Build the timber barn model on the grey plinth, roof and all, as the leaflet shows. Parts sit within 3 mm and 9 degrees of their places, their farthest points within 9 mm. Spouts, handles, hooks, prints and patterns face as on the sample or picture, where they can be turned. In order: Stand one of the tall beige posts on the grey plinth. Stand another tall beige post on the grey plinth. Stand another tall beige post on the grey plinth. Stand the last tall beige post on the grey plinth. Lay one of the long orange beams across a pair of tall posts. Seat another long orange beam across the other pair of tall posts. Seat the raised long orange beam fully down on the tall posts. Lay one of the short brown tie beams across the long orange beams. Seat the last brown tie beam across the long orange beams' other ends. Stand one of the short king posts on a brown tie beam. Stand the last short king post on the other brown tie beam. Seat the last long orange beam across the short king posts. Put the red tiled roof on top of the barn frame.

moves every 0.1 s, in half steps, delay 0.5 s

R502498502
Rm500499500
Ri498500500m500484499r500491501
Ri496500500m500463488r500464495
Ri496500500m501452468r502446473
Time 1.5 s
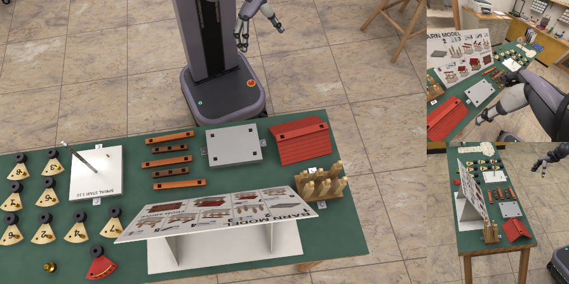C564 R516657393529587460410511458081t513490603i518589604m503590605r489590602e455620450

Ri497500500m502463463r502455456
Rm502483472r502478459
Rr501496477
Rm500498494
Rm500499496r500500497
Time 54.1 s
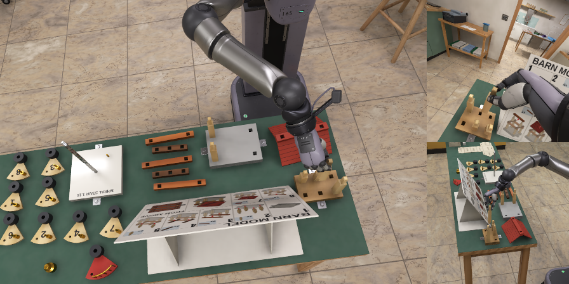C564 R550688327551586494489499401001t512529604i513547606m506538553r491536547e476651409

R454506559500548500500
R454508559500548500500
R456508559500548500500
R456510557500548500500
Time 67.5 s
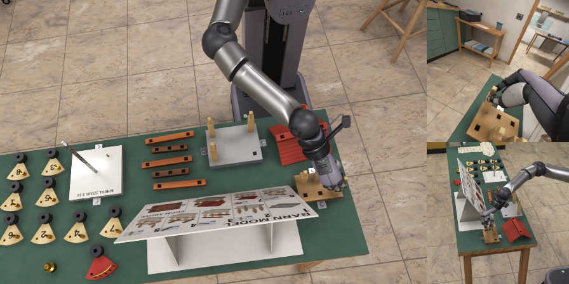C564 R566713323552585504508499400000t513530605i513549605m506537562r492534555e490665400

Rm500500498r500500498
R502490502
R502478502
R502460502m500500498r500501498
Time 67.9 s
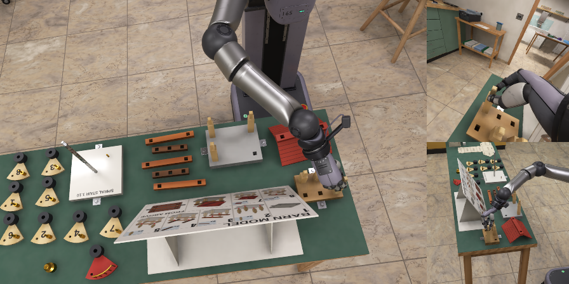C564 R566713323552585504508499400000t513531605i514548606m506537558r492534551e490665400

R502444504
R500428504
R500414504m500501498r500501499
R489408509
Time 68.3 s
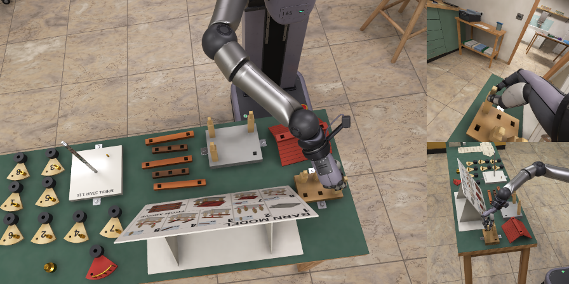C564 R566712323552585504508499400000t513530605i513548605m506537556r492534549e490665400

R474408519
R447424532
R424448544500502500500
R405474555
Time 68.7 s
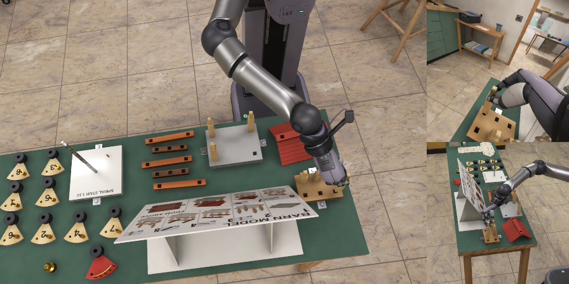C564 R566703323552585504508499400000t513530605i513548605m506537554r492535547e490661401

R394494562
R388508565
R387514567
R385518567
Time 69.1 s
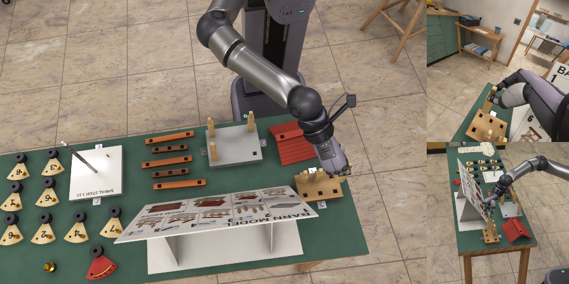C564 R562691325552585503508499400000t513530605i513548605m506538552r491535547e486657403

R385518567
R386522565
R390524564
R404536557502500502500
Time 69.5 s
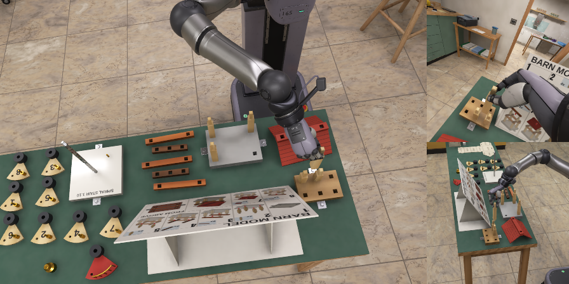C564 R545688334552585502507499400000t513530605i513548605m506538552r491535547e469655411

R424554544
R451564529
R475564515
R491548507
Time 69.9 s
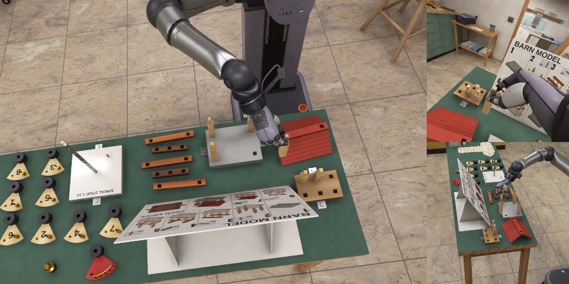C564 R524692345552585502506499400000t513530605i513548605m506538552r491535547e449662427

hold
R500510502
hold
hold
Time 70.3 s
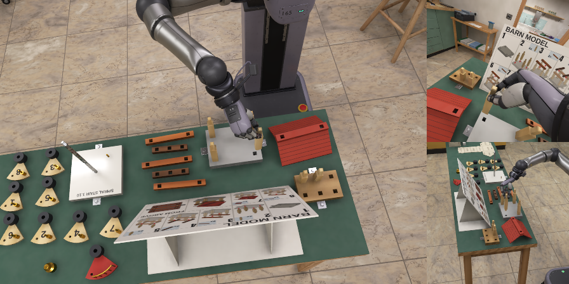C564 R512700352552585503506499400000t513530605i513548605m506538552r491535547e443668436

hold
hold
R502502502
R502506502498500498500
